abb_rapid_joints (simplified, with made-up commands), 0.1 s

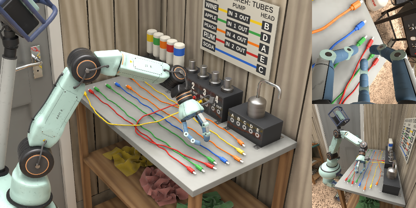R joints 16 13 86 -46 63 155, 507 -305 71, 0 -71 -70, -87 -35 35, 27, tips 0 -21 146, 18 11 147, -19 11 147. Torso joints 20. Base. Camera -453 -1343 975, 51 71 -48, 82 -58 1
MoveAbsJ [15.8,12.6,85.5,-45.7,63.0,154.7], v10, fine, tool0;
g_MoveTo 26.6;
Set_thumb [0.0,-21.3,146.4];
Set_index [18.2,10.5,146.6];
Set_middle [-18.7,10.8,147.1];
Set_torso [20.0];
Set_base [0.0,0.0,0.0];

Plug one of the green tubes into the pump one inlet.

MoveAbsJ [16.6,16.0,83.7,-47.0,64.2,158.4], v200, fine, tool0;
Set_thumb [0.0,-21.0,146.5];
Set_index [17.8,10.6,146.5];
Set_middle [-18.0,10.4,146.6];
